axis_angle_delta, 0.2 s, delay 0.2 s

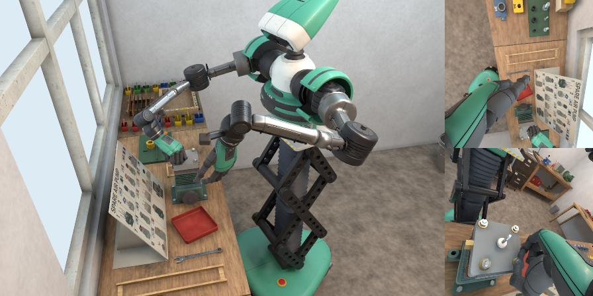R 488 -58 191, -1 -1 -100, -69 72 0, 2, tips 18 33 106, 18 58 108, 6 43 72, -10 40 64, -22 40 58. L 501 302 450, 32 -85 -41, 8 -41 91, 10, tips 69 -88 87, 29 -109 120, 5 -116 127, -18 -110 121, -41 -93 104. Base. Camera 769 1110 1057, -32 -77 -56, -91 40 -4

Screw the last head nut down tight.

right position: 0.0 -0.2 0.1; rotation: 0.01 0.00 -1.00 33.1; gripper: 0.0; thumb: 0.2 2.0 -1.1; index: 0.4 -1.9 -1.2; middle: 0.0 0.0 -0.5; ring: 0.0 0.0 -0.5; little: 0.1 0.0 -0.3
left position: 0.0 0.0 0.0; gripper: 1.0; thumb: -0.1 0.1 0.0; index: 0.0 0.0 0.0; middle: 0.0 0.0 0.0; ring: 0.0 0.0 0.0; little: 0.0 0.0 0.0
base: 0.0 0.0 0.0
